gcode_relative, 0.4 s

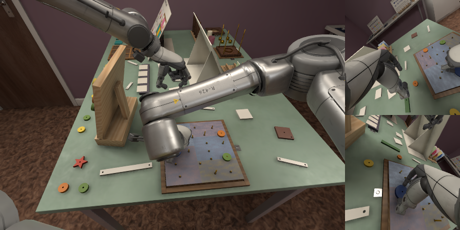R 433 75 25, -1 0 -100, 98 -21 -1, 25, tips 15 21 122, 17 76 123, 7 48 70, -11 46 62. L 601 120 163, 0 0 -100, -42 91 0, 24, tips 15 -23 122, 17 -79 124, 6 -47 80, -11 -43 71. Base. Head 12 46. Camera 134 19 517, 68 15 -72, 21 -98 0

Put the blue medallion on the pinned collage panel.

T1 G91 G1 X0.0 Y0.0 Z0.0 A0.0 B0.0 C0.0 S33.4
T1 M100 (thumb) -1.3 -4.7 1.5
T1 M100 (index) -1.1 7.9 1.1
T1 M100 (middle) 0.0 -1.1 4.5
T1 M100 (ring) 0.0 -1.0 4.1
T2 G91 G1 X0.0 Y0.0 Z0.0 A0.0 B0.0 C0.0 S24.0
